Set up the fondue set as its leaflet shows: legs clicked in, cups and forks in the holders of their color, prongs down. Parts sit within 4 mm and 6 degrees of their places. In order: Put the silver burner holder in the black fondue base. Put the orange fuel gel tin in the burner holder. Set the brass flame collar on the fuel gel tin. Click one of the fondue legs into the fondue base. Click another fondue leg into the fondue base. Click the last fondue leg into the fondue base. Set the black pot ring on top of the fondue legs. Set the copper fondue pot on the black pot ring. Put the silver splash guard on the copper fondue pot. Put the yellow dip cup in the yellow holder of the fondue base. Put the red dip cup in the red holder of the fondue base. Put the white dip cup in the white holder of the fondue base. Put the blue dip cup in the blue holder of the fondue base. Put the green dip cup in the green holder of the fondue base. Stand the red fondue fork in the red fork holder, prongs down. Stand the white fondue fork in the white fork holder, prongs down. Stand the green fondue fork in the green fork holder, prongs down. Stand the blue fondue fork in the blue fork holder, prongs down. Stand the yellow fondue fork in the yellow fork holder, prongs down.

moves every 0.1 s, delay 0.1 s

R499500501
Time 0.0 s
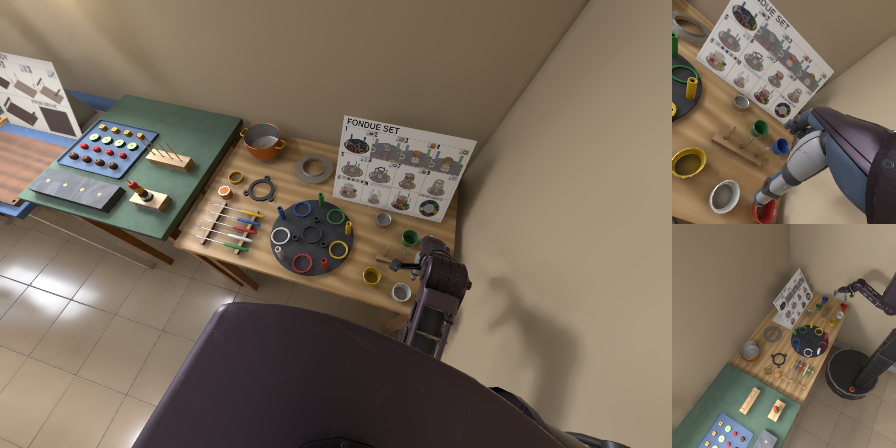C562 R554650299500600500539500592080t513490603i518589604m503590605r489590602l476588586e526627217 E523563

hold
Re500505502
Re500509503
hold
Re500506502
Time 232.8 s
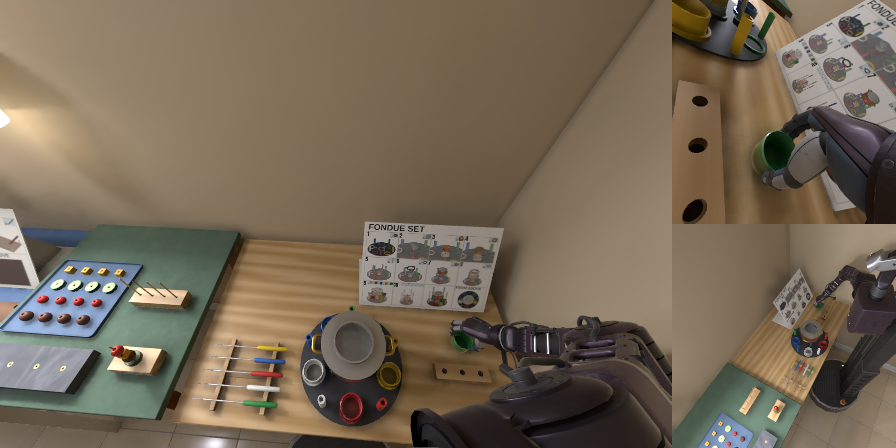C547 R598699310499600500434500575049t513508605i520570605m505570605r492534553l483533548e597597271 E483547

R482465504500493500500t500508500i500496500m500495500r500500498l500500498
R469467507500491500500t500507500m500496500r500500498l500500498
R457476511500490500500r500500498
R449485513500490500500t500508500r499501498l500501499
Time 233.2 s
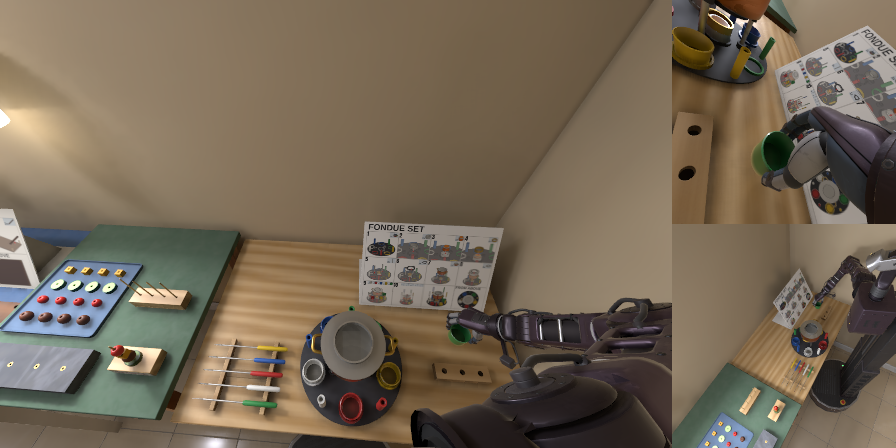C547 R592689312500600500428500569050t513507605i520570606m505569606r492533551l483533546e604584272 E483547

R445492514500489501500m500495499l500501499
R444495514500489501500t500509500
R444498514500489501500r500501499l500501499
R444500514500490500500t500511499
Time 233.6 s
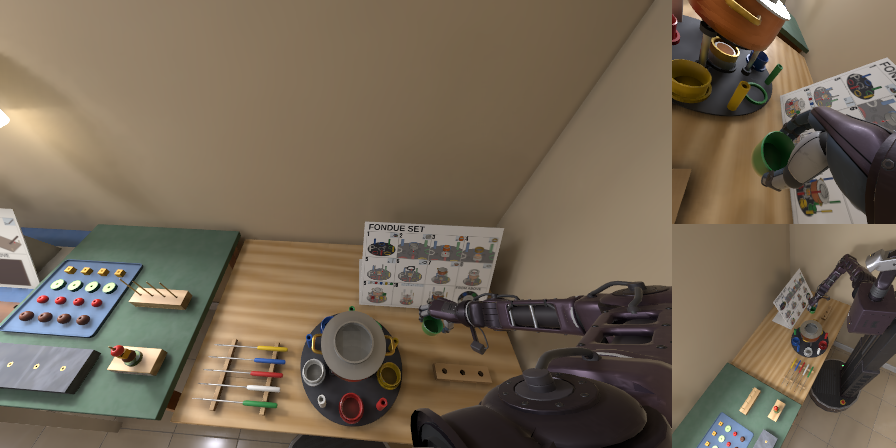C547 R572685317500600500419500558050t513507605i520569606m505569606r491534549l482534544e603582277 E483547

R444501514500490500500i500496500r500501499l500501499
R444503513500490500500m500494499r500501499
R444506510500489500500
R447509505500489500500t500507500m500495499
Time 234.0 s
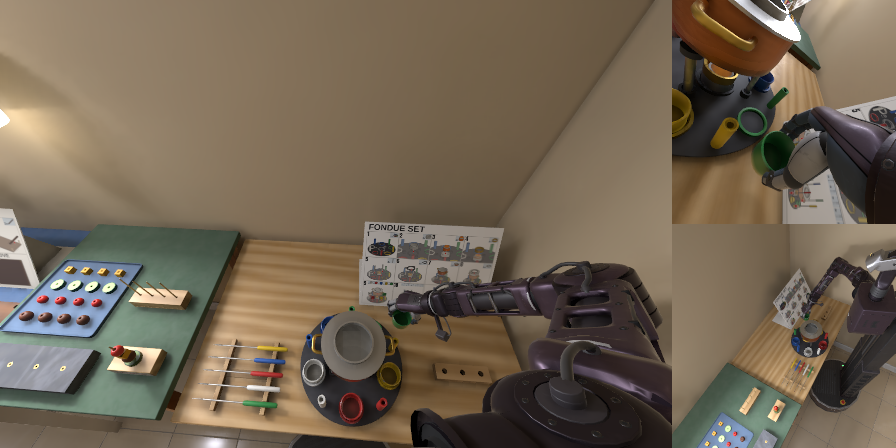C547 R548686323499600500411499545049t513507605i520570606m505569606r492535548l482535543e595585287 E483547

R456511497500491500500t500505500i499497500m500496500
R465513491500493500500t500504500i499498500m500497500r500500502l500499501
R477512488500495500500l501499502
R485508489500496500500t500507500m500496499
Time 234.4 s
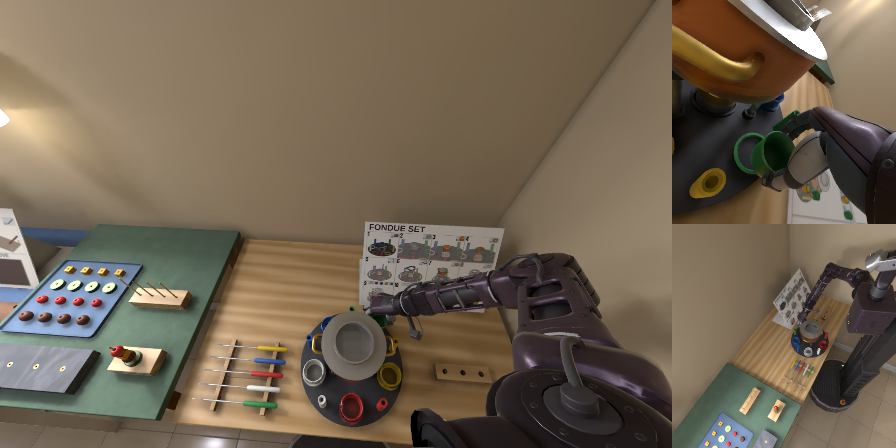C547 R533690322499600500406500534050t513506605i520570606m505569606r492535548l482535544e585590295 E483547

R493504493t500508500i500497500
hold
Rt500508500r500500499l500500499
hold
Ri500496499m500495499
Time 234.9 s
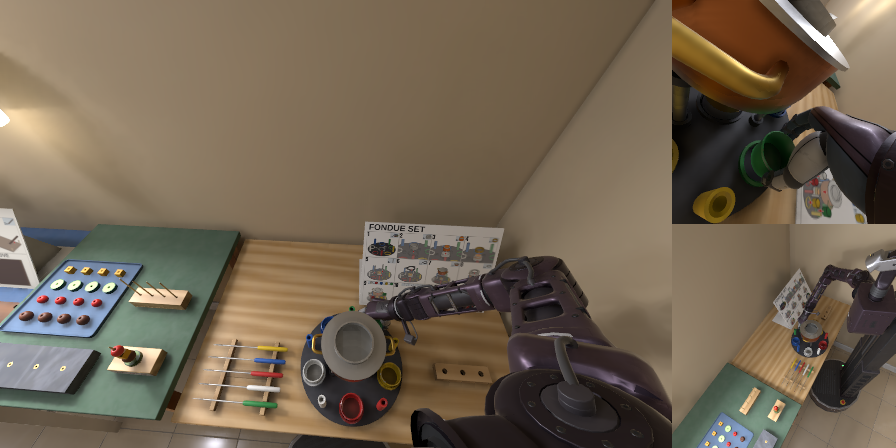C547 R530692320499600500405499532050t513507605i520570606m505569606r492535549l482534545e583593295 E483547

Rt500509499
Rr500500499
R500500499t500508500i499497500m500496499
Rt500506500i499498500
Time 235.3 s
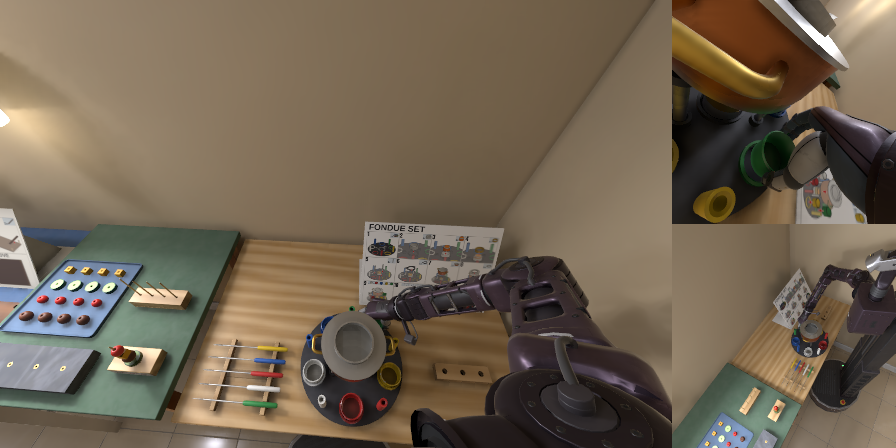C547 R530692320499600500405499532049t513507604i520569605m505569605r492535548l482534544e583593295 E483547

Rt500505500m500497499r500500501
Rt500504500i500499500m500498500r500500502l500500501
Rl500500502
Rt500505500i500498500r500499502
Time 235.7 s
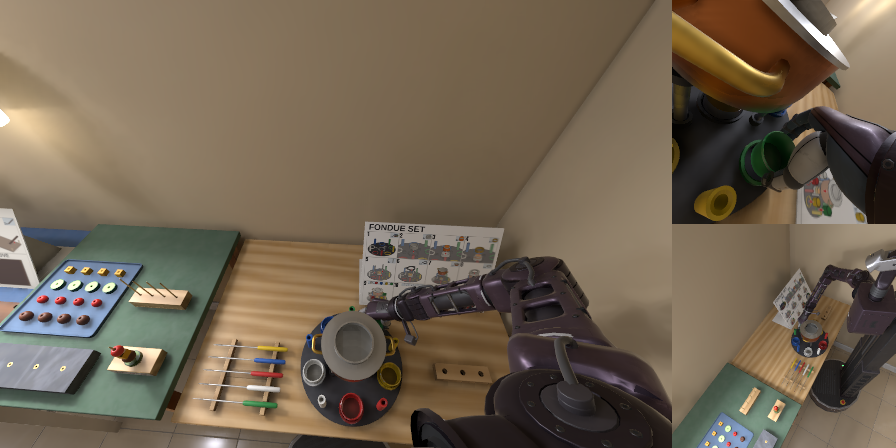C547 R530692320499600500405499532050t512506605i520570605m505569605r492535549l482534544e583593295 E483547

R499503499t501506500m500497499
R499511498501500500500
R498515498
R499514499t500506500m500497500
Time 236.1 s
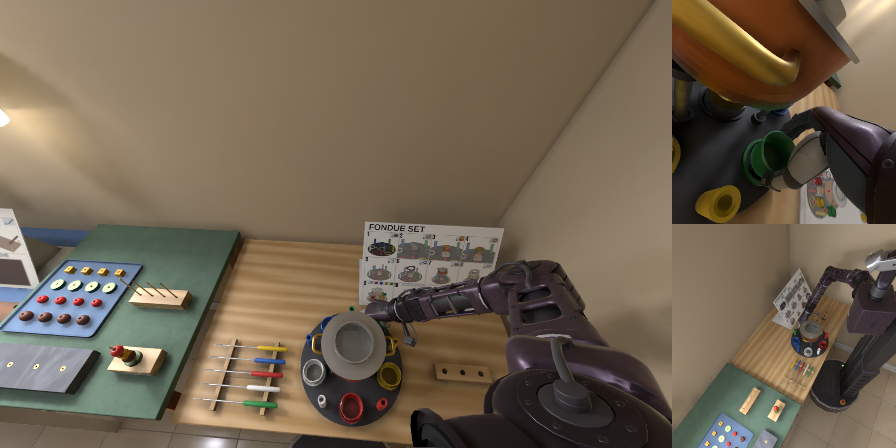C547 R530695319499600500405499532050t513506605i520570605m505569605r492534551l482534546e582594294 E483547

R499508500r500501499
Rt500507500
Rl500500499
R499500499t500506500
hold
Rt500504500
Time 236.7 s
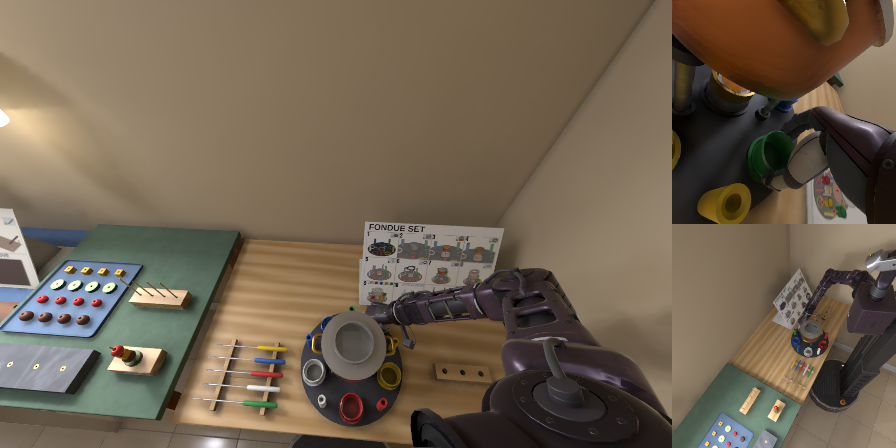C547 R530698319499600501405499532050t513507605i520570605m505569605r492535550l482534545e581598293 E483547

Rt500501500i500499500m500499500
Rt500499500i500501500m500501500
Rt500497500i500504500m500504500
Rt500495500i500506500m500506500
Rt500490500i500511500m500512500r500499502l500500501
Rt500493500i500508500m500509500r500498503l500500502
Rl500500503
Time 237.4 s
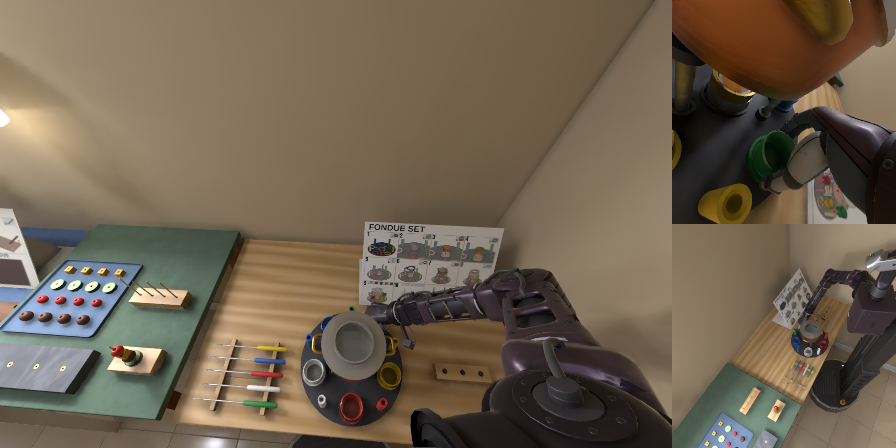C547 R530698319499600501405499532059t513503605i520575605m505574606r492535550l482534545e581598293 E483547

R499498500r500499503l500500501
R499490500r500500503l501499503
R500483501
R504482505
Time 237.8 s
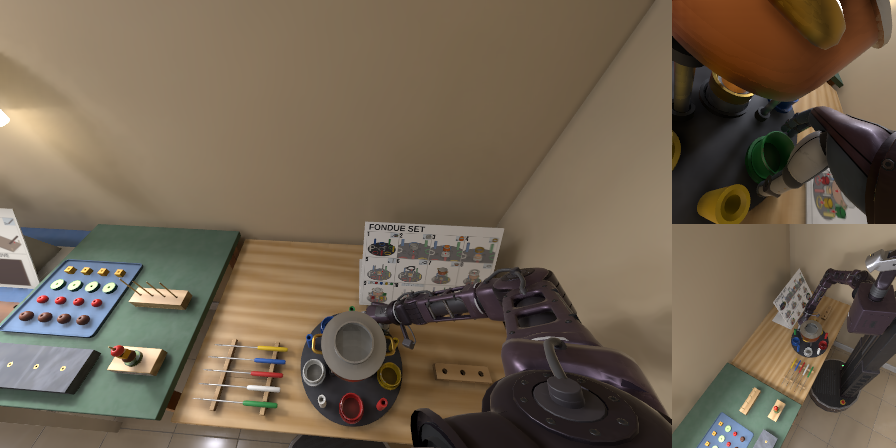C547 R530697319499600501405499532072t513497605i520581605m505581605r492533554l482534548e581597293 E483547

R507487509
R509493512
R508497511
R505499507
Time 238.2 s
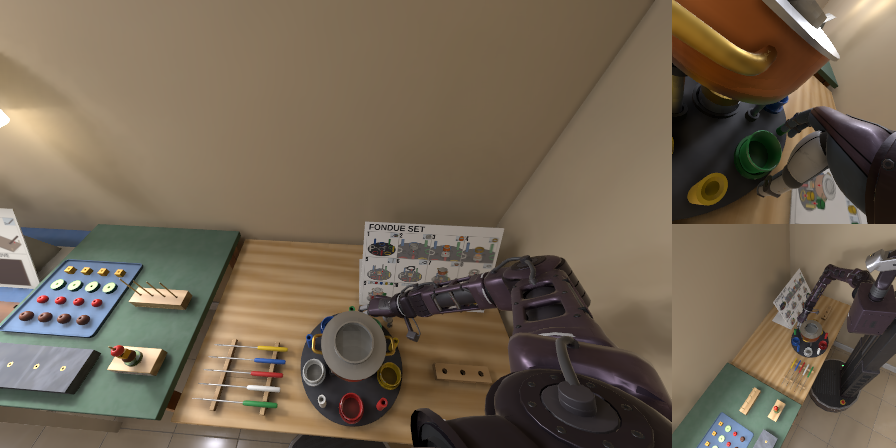C547 R533692323499600501405499532072t513497605i520581605m505581605r492533555l482533550e583592296 E483547

hold
hold
hold
hold
hold
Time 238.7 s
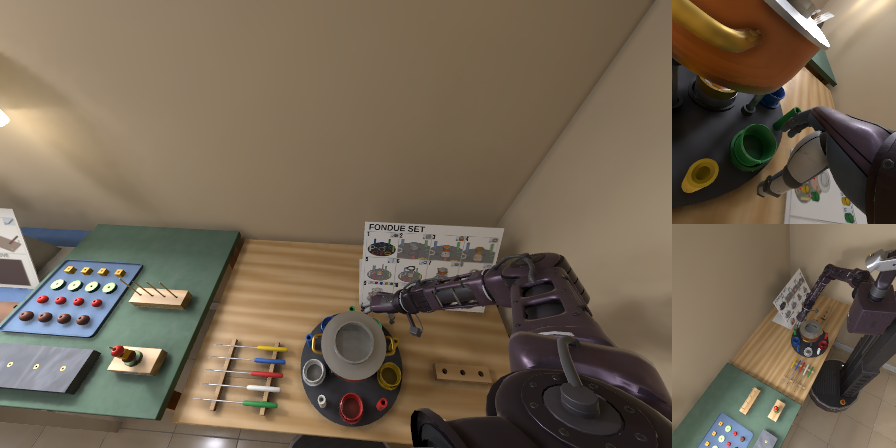C547 R534691324499600501405499532072t513497605i520581605m505581605r492533555l482533550e583591296 E483547

Rt500499500i499502500m500501500r500500501
Rt500497500i499504500m499503500r500498510l501498505
Rt500495499i498506499m499505500r498510534l500500522
Rt500494499i498506499m498507500r496537545l497520539
Rr497552536l492548534
Rr499545515l493554515
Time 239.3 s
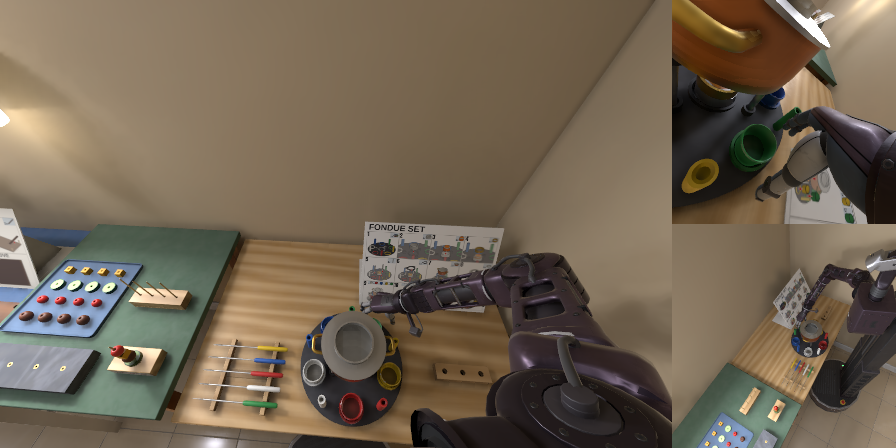C547 R534691324499600501405499532080t513492604i518587605m504586606r490540588l483532572e583591296 E483547

Rr501526501
Rr501512498l501513495
R499497500500501500500t500509501i500495501m500495499r500496499l501492503
R500486500500505500500t500516501i500488501m500489500r500490499l501492504
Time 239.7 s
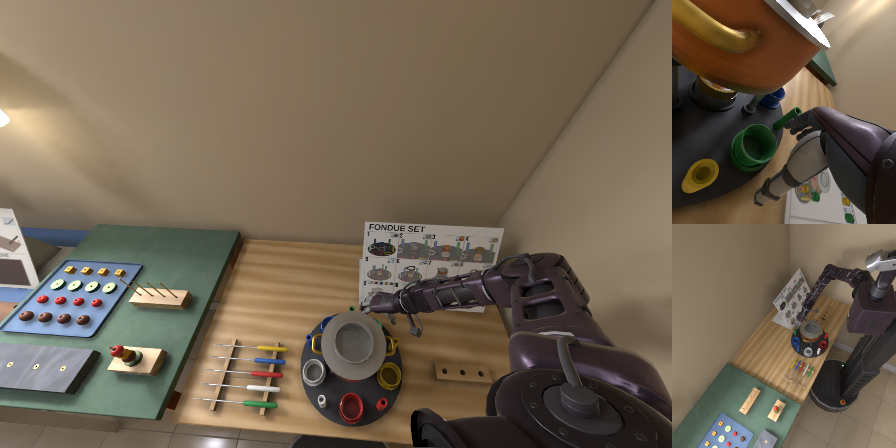C547 R534691324499600501405499532080t513490603i518589604m503589606r489587603l476585587e583591296 E483547

R502471502500511499500t500515501i500487501m500488500r500489500l500494503
R506458504500516499500t500512500i500488500m500488500r500488500l500488501
R508452507500518500500t500512500i500488500m500488500r500488500l500486501
R510449509500519500500t500513500i500488500m500488500r500488500l500488500
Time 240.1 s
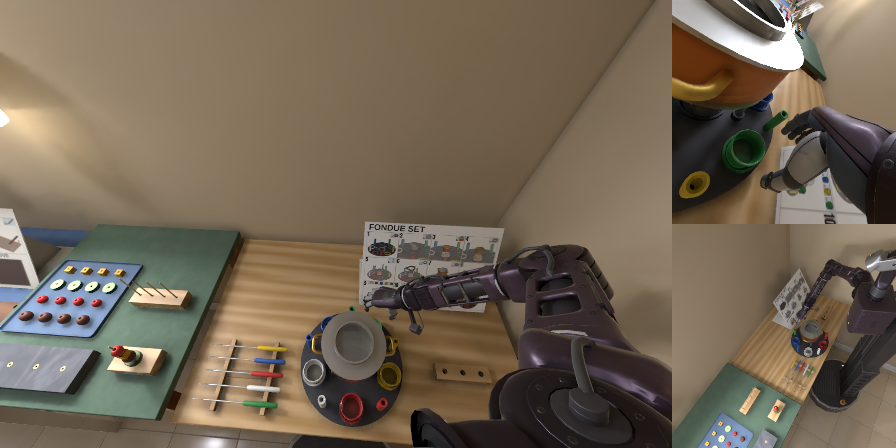C547 R535682325500600501410500543058t513506605i518576605m503577605r490576602l477575592e588584296 E483547

R511449509500520500500t500512500i500488500m500488500r500488500l500489500e524467487
R511450510500520500500t500510500i500488500m500488500r500488500l500495500
R511453509500519500500t500503500i500495500m500494500r500495500l500499500
R509458508500516500500t501510497i500494498m500497499r500496500l500498500
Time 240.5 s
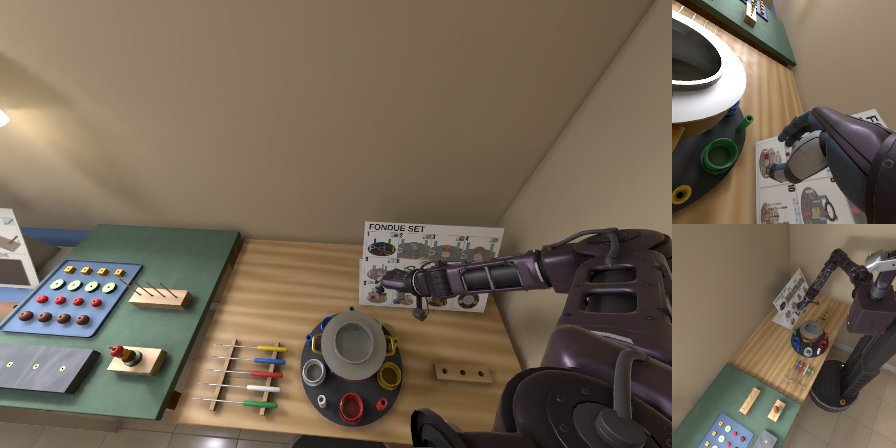C547 R540662329500600501424500565030t513519605i518561606m503562605r489560602l477559592e598571291 E483547

R508465507500513500500t500503500i500496500m500495500r500498500
R506474505499510500500t501513497i500492499m500496499l500497500
R504483504499507500500t502524490i500486496m500492498
R501491502t500502500i500498500m500499500r500499500
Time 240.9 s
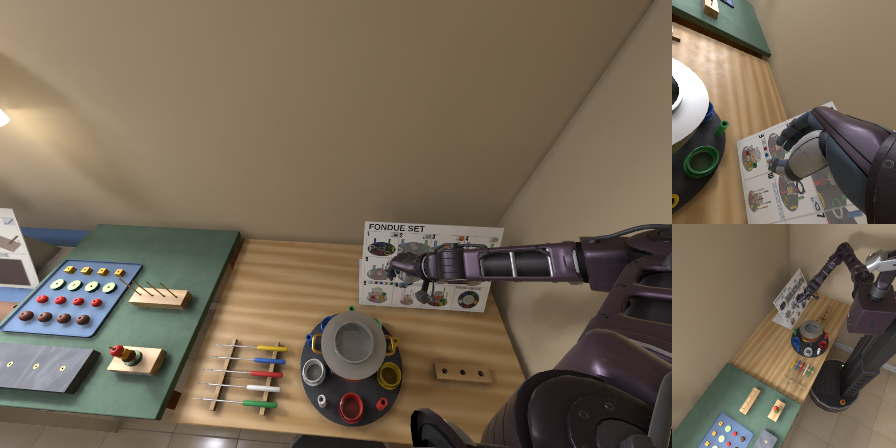C547 R543649332500600501437499578018t513525604i518555605m503557605r489556602l477558592e603564286 E483547

Rt499490503i500505501m500500501
Ri500507502
hold
hold
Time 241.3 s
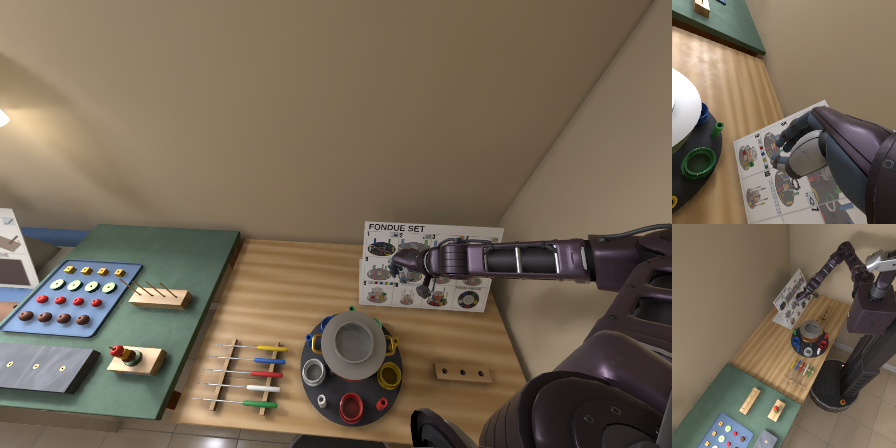C547 R544646333500600500440500580014t513527604i518554605m503555605r490555602l477557592e603563285 E483547

Rt500499500 B500502500
B499508500
B497517500
B496526500
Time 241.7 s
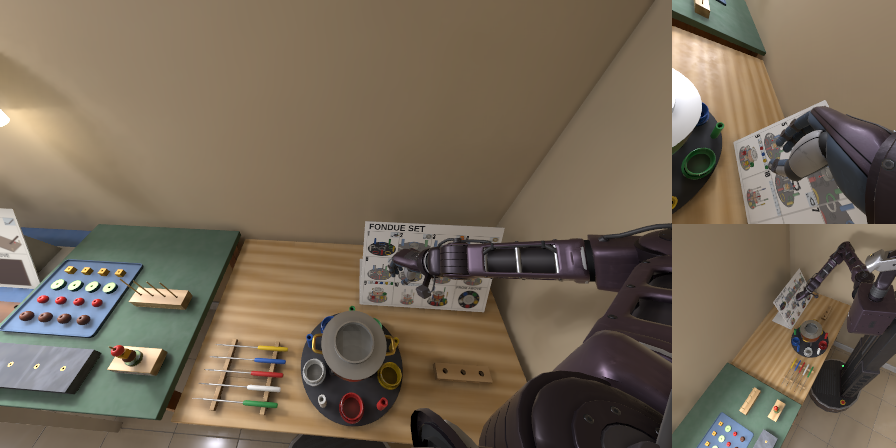C547 R543646332500600500440500580018t513524604i518555605m503555605r490555602l477557592e602563284 E483547

B495534499
B494543499
B492551499
B492557500
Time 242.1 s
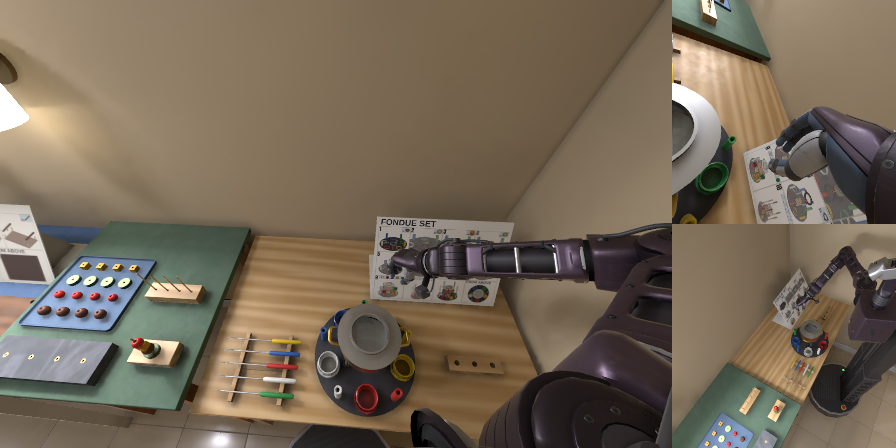C547 R543646332500600500440500580018t513524604i518555605m503555605r490555602l477557592e602563284 E483547

B491562499
B490566499
B490569499
B490572499
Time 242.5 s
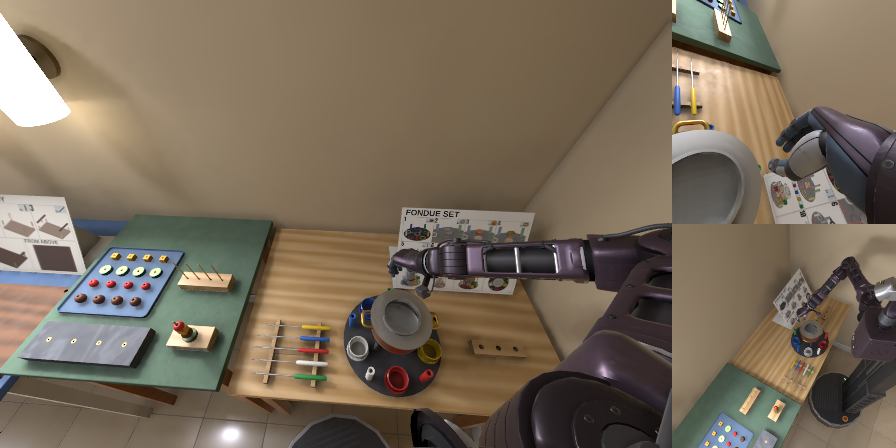C547 R543646332500600500440500580018t513524604i518555605m503555605r490555602l477557592e603563284 E483547

B489574499
B489574499
B490572499
B490569499
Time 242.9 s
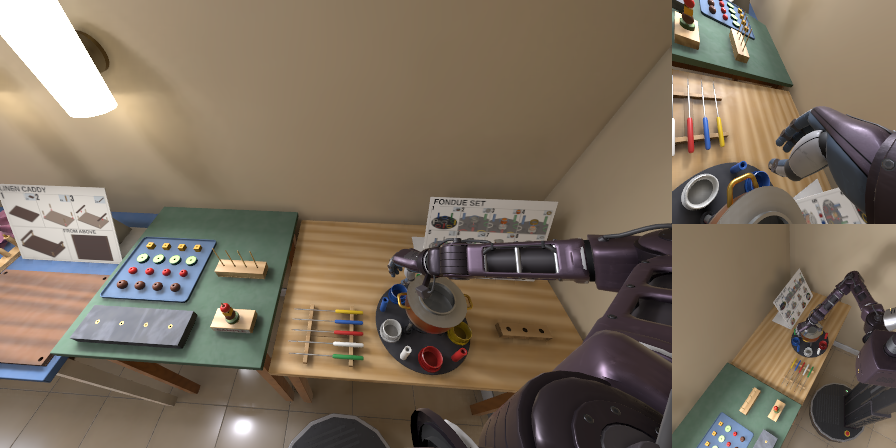C547 R544646333500600500440500580018t513524604i518555605m503555605r490555602l477557592e603563285 E483547

B490565499
B491561499
B492555499
B493549499
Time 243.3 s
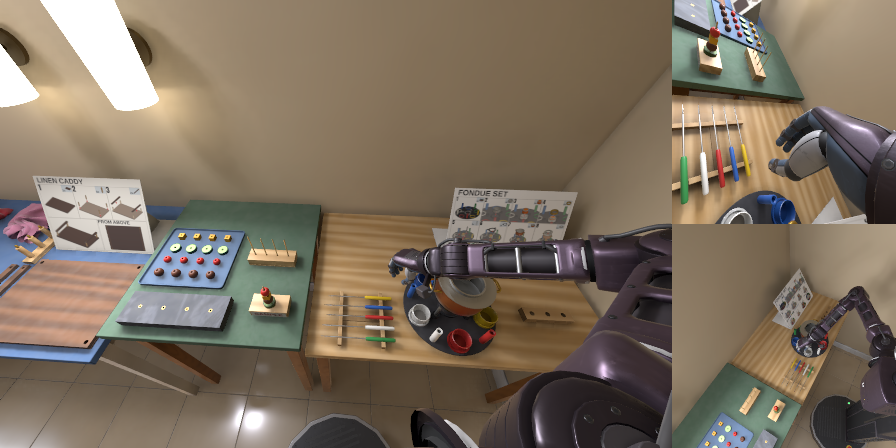C547 R544646333500600500440500580018t513524604i518555605m503555605r490555602l477557592e601563283 E483547

B494541500
B495533500
B496524500
B498514499
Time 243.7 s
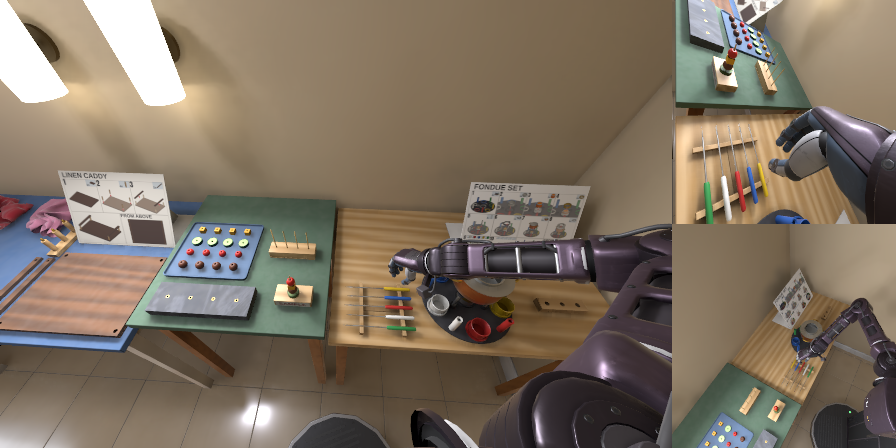C547 R544646333500600500440500580018t513524604i518555605m503555605r490555602l477557592e604563285 E483547

hold
hold
hold
hold
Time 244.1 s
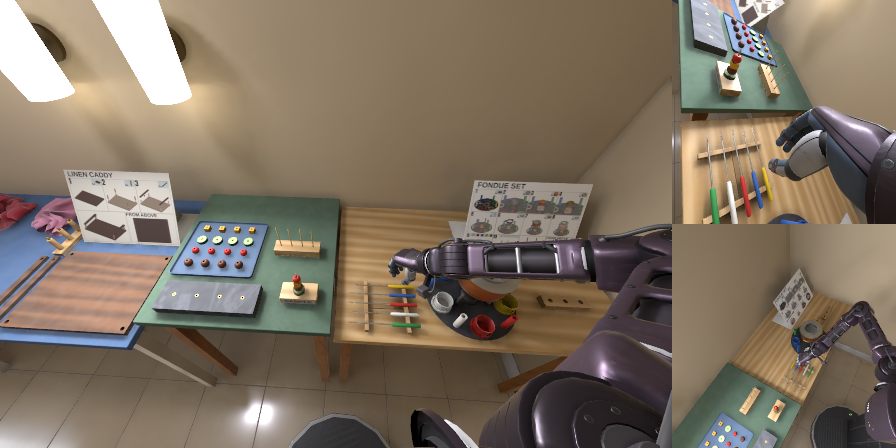C547 R544646333500600500440500580018t513524604i518555605m503555605r490555602l477557592e604563285 E483547

hold
hold
hold
hold
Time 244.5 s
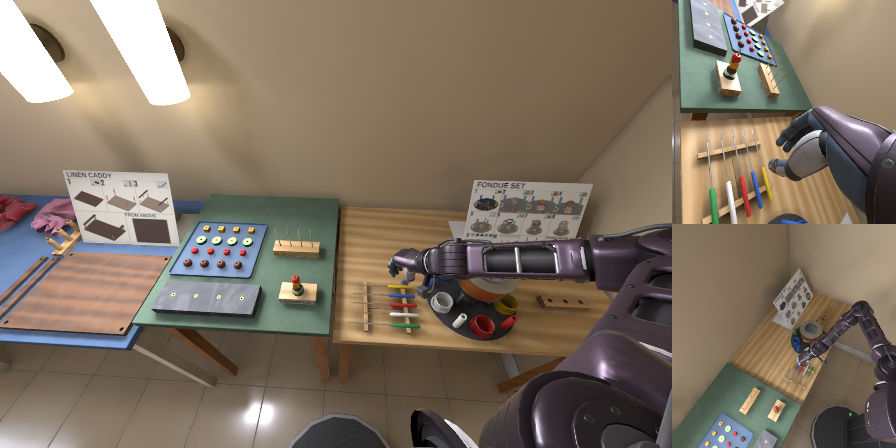C547 R544646333500600500440500580018t513524604i518555605m503555605r490555602l477557592e603563285 E483547

R500502500500501500500
R501512502500504500500
R503524504500509500500
R506538507500514500500
